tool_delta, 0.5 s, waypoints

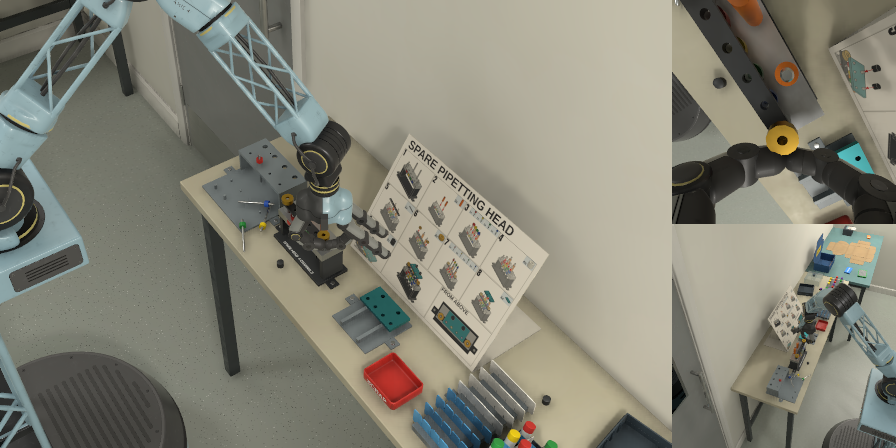R -19 1392 1259, 0 100 1, 100 0 1, 0, tips 0 -10 158, 30 123 159, 0 9 161, -30 125 157. Base. Camera 1509, 0 72 69, 100 0 0

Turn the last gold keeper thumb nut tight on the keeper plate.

R492493500500499500501t500515488i500487509m500472479r500487511 B500500501
